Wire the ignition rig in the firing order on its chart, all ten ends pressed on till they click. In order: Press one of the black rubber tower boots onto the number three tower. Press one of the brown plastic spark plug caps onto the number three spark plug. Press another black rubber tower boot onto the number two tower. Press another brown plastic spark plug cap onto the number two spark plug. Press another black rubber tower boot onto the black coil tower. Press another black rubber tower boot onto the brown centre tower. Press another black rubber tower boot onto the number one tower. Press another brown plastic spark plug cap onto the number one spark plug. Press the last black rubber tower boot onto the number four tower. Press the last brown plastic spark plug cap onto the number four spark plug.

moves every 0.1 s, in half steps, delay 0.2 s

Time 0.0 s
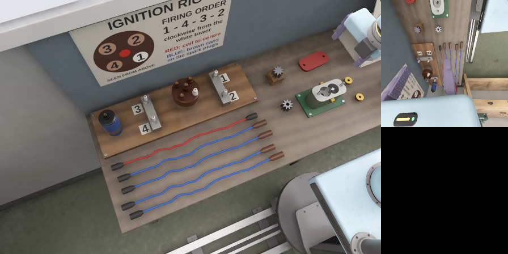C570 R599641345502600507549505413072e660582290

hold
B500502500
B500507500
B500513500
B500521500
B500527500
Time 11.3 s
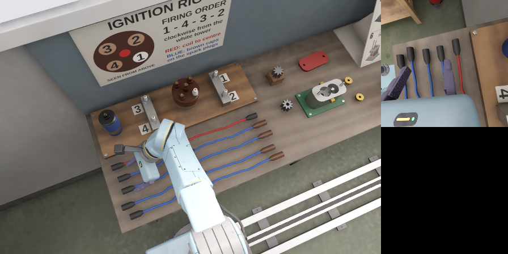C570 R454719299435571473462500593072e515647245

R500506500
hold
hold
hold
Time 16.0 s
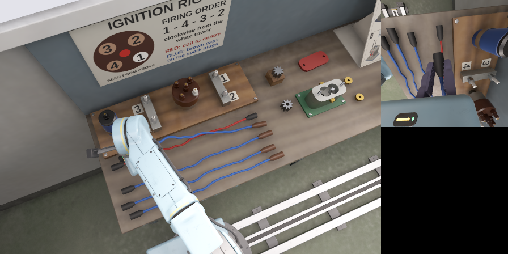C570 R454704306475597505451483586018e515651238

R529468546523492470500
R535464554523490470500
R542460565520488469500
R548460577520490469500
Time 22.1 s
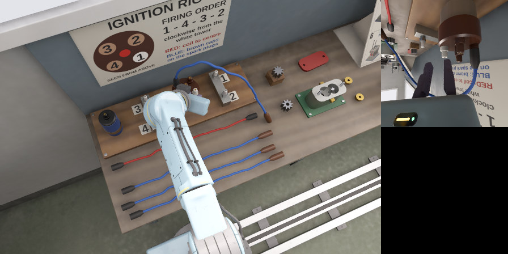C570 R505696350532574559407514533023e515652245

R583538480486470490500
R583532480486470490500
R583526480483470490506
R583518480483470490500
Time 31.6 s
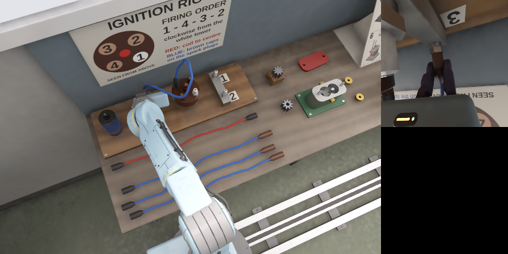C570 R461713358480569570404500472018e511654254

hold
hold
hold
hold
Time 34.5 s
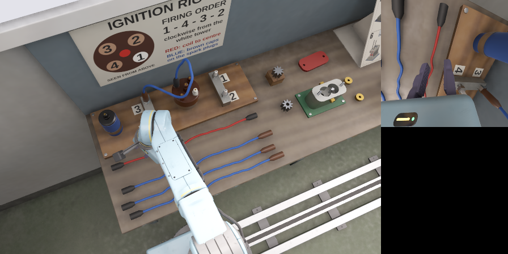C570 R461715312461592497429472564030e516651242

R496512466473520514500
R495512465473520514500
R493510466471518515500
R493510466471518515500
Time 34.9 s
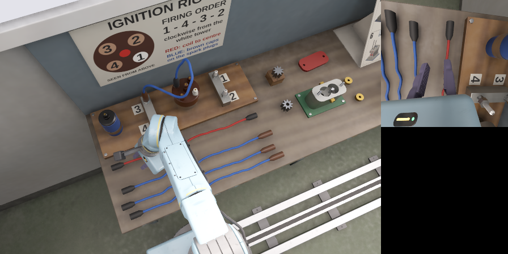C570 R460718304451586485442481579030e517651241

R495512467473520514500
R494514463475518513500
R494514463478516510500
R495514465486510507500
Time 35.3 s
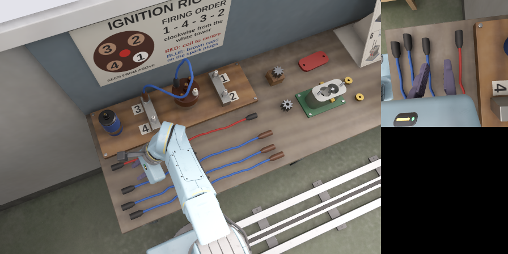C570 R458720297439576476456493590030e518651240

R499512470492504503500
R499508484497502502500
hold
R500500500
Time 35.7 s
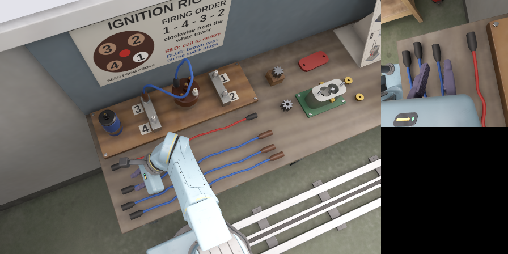C570 R458723290435571473462500593031e519650237

hold
R499502498
R494512495
R486522490500498500500
R479528487
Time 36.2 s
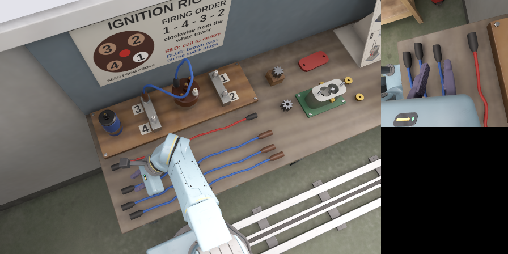C570 R457723290434570473463500593030e519650236

R478532486
R480528489
R485522493
R489516495
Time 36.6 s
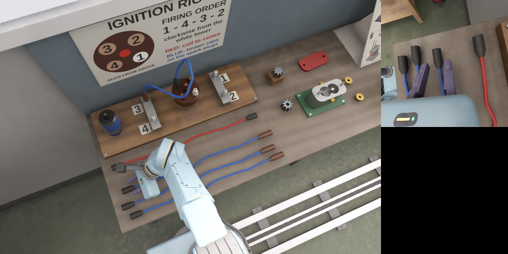C570 R454729287434570473462500592030e517651239

R491510497
R494506499
hold
R500502500500500500490
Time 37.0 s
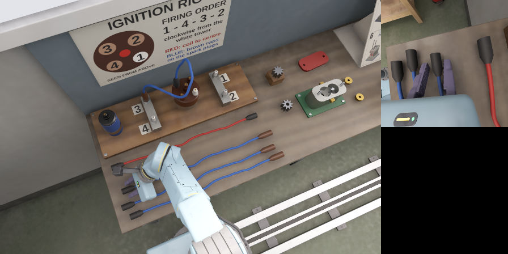C570 R451733286434570473462500592030e516651241

R500502500500500500490
R500502500500500500490
R500502500502500499478
hold
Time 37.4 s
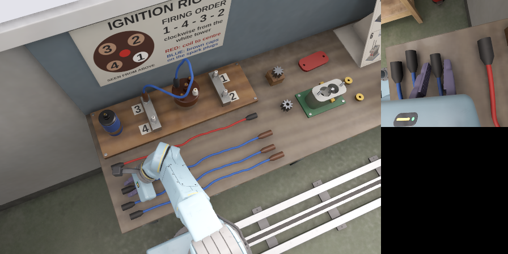C570 R451733286434570473462500592022e516651241

hold
hold
hold
hold
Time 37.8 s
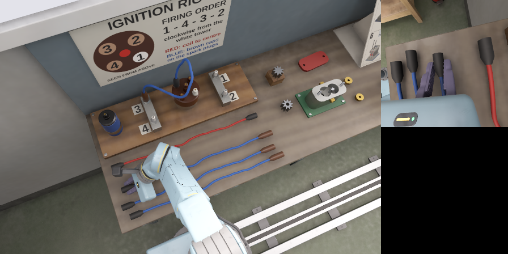C570 R451733286434570473461500592018e516651241

hold
R498480501
R499456503502500496500
R502430503507500493500
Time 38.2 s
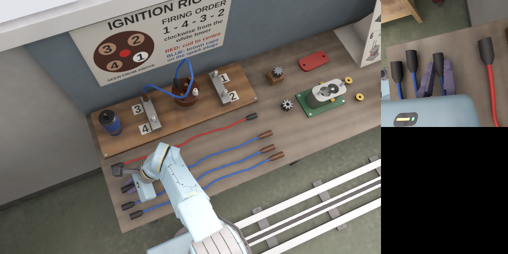C570 R451733286434570473461500592018e516651241

R505418507515500490500
R508424512523498484500
R512444518530498480500
R514462520531496479500
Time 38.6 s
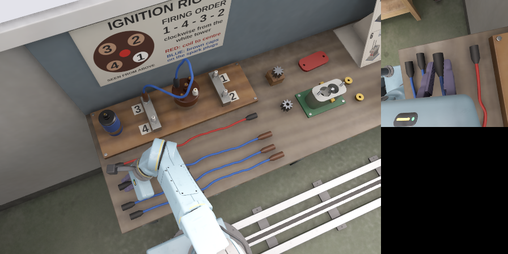C570 R451719287438575477461496592018e519650232

R514470520530494477500
R513478523530494477500
R513478523532494476500
R515480521530492477500
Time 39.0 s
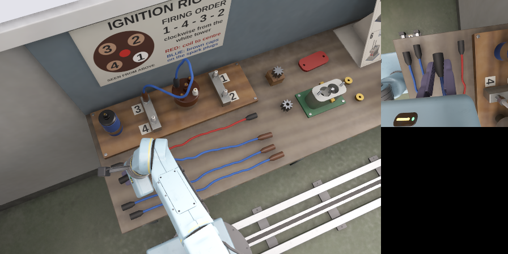C570 R454710291451587493457483588018e521650226

R517480525529490475500
R519478528527490476500
R518476529527488476500
R521474534527486476500
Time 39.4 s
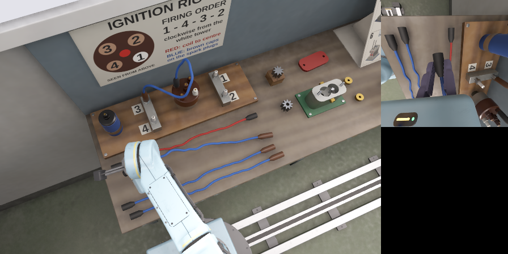C570 R457705296467594512447471580018e521650224

R524472539526486475500
R530462547526486475500
R535452558525486476500
R543446570521488478500
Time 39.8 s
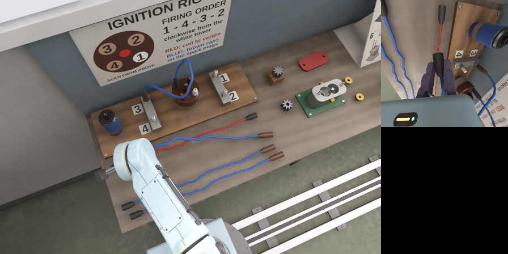C570 R462700303482594528434467568018e520650224

R547442579520488479500
R550448584518488480500
R555458591517486479500
R555478591517484476500
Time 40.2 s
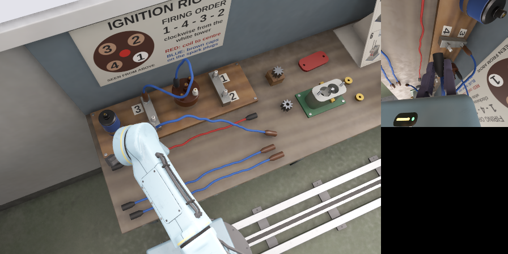C570 R470688318493590542423468555018e519650229

R554494589519484475500
R553506588518482473500
R554516589518480473500
R553518592518480473500
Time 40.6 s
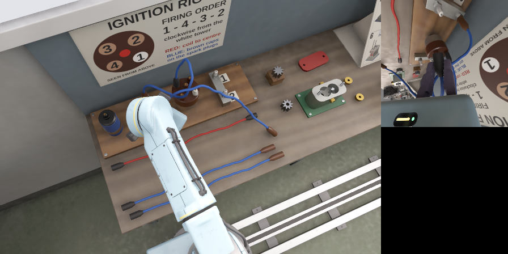C570 R482682338503584554412477541018e517651238

R554516594517482471500
R548518584513484477500e506512552
R537522569509488482500
R526526548507492488500
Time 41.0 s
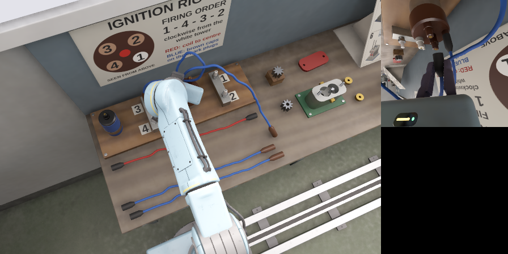C570 R494685358511576565404492526018e517652249

R509526528
R503518512
R501508504501500497500
hold
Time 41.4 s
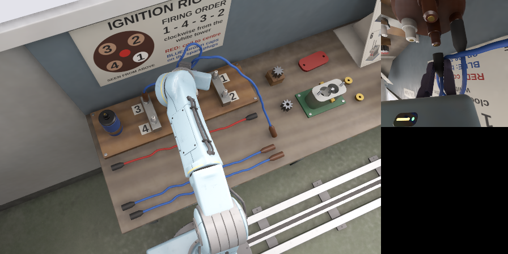C570 R499690369513571569402499519018e518654256

R500502500500500500500
hold
hold
R499504503
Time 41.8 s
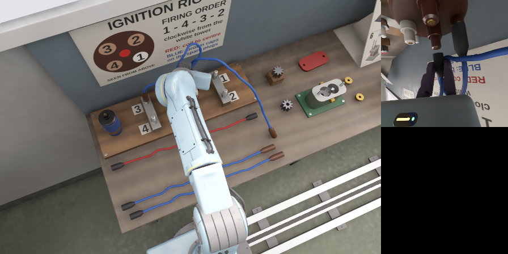C570 R499691369513571569402500519018e518654256

R499508503
R499510503
R499510503
R499514503
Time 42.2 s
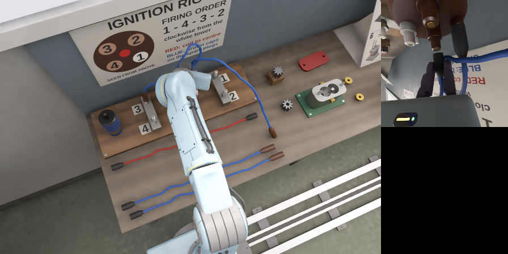C570 R499692369513571569402500519018e518654256

R501516502
R501518502
R501520502
R502522503
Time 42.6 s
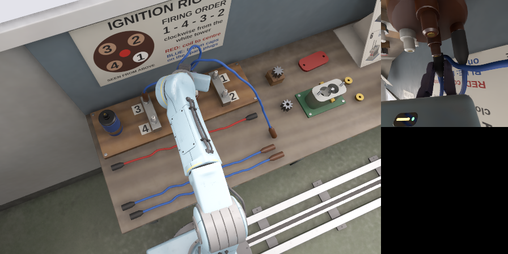C570 R499694369513571569402500519018e518654256

R499526503
R501532504
R501534504
R501538504
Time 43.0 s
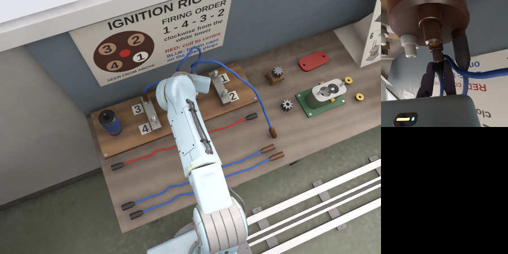C570 R499696369513570570402499519018e518654256

R502542506
hold
R501532504
R501522504
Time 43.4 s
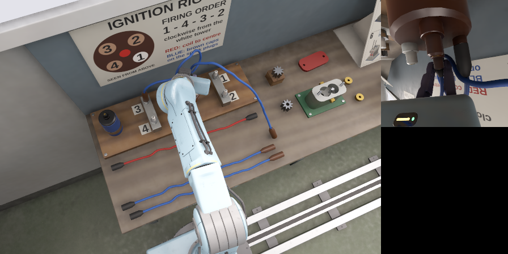C570 R499698369513569571402500518018e517654256

R501510504
R499502503
R499498503
R499496503
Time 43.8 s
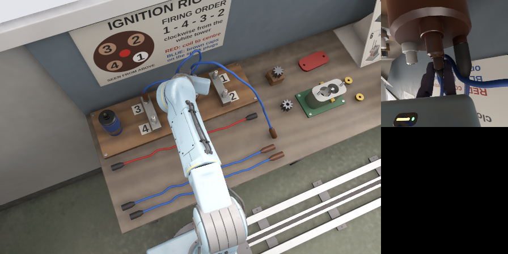C570 R499698369513570570402500519018e517654256

hold
hold
hold
hold
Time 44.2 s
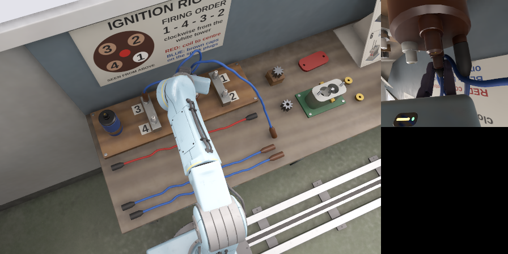C570 R499698369513572569402499519018e517655257

R499498503502500499510
R499500503502500499505
hold
hold
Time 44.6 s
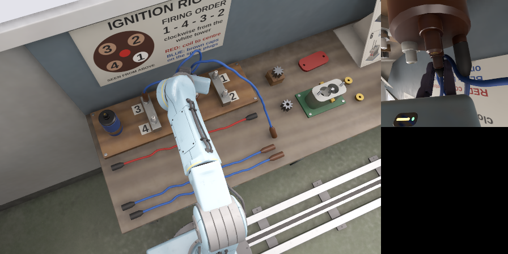C570 R499698369513571569402499519021e517655257

hold
R501502502499500498500
hold
hold
R497490488
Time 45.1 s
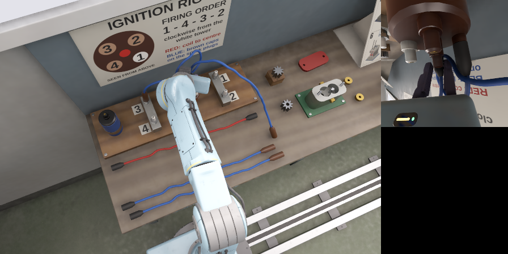C570 R499697369513571569402500519023e517655257

R495476472
R510470452498498497500
R535480442494494495500
R561500441486490490500
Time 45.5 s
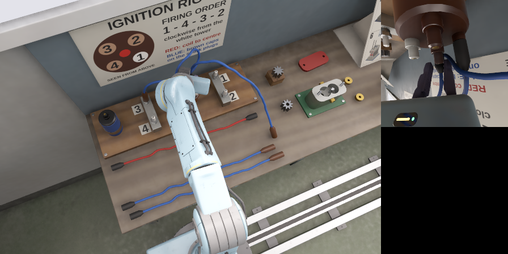C570 R499695367513571569402500519023e517654254

R579518446481488486500
R587530450479486483500
R590532448478484481500
R587532450478484481500
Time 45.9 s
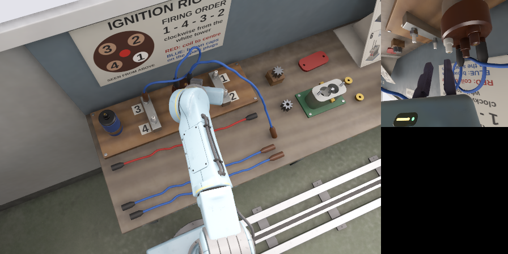C570 R510694355514576563401509512023e520651243

R588530452479486483506
R588530452477486484500
R588530452478484481500
R587530450478484481500
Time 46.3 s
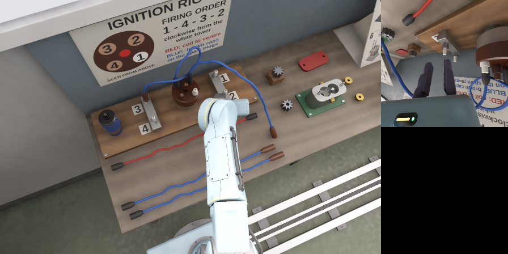C570 R530701344519583552403523498024e522650236

R587530450479486483500
R588532455484490487500
R587536460490494492500
R573542472
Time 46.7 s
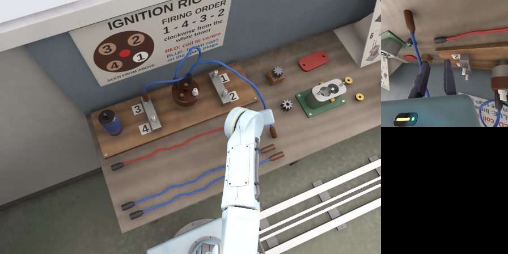C570 R549708333524588541407533483029e524650233

R558546485
R538542498499500498500
R519530506
R506516505
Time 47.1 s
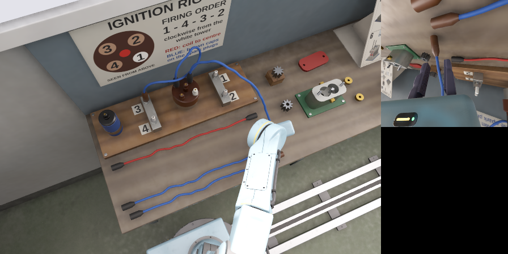C570 R565717327526589538409536479029e525650234

hold
hold
hold
R505510507503500501500
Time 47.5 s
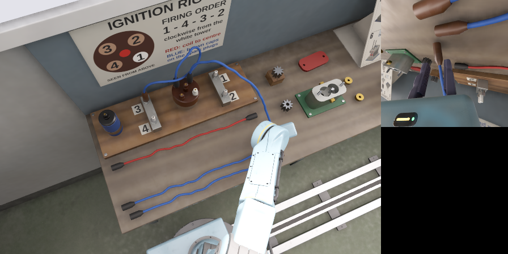C570 R568721328527589537409536478029e526650236

R509522513
R511532517504498502500
R511532517
R510528515
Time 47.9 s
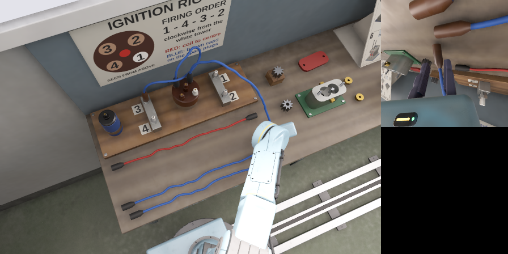C570 R569724330526589538409536479029e527651238

R506524513
R505518507
R503512505
R502504503
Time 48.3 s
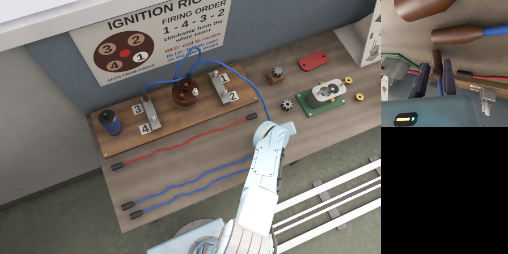C570 R571730333525588540409536478029e528651244

hold
R500500500500500500471
hold
hold
hold
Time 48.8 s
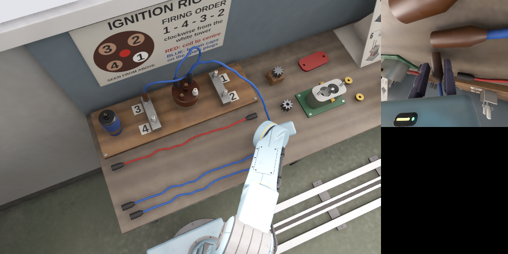C570 R571731333525588540409536478029e529652245

hold
hold
hold
hold
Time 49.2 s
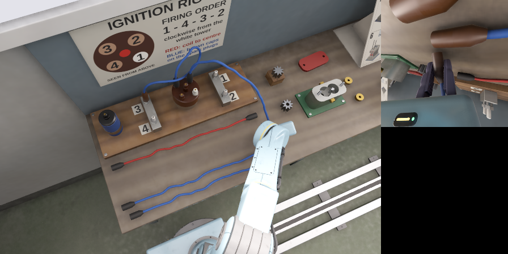C570 R571731333525588540409536478018e529652245

R496480501501500502500
R490458507502502503500
R472438519508506509500
R452434536515508514500
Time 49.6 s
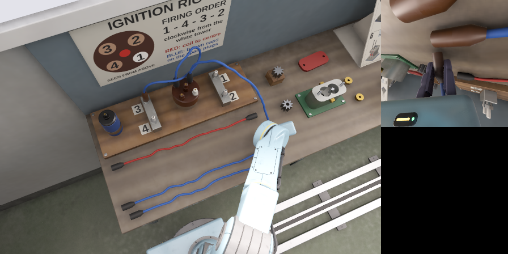C570 R571729333525588540409535478018e529652244

R433434548522510519500
R422440556525512522500
R416446558525514522500
R415450560525514522500
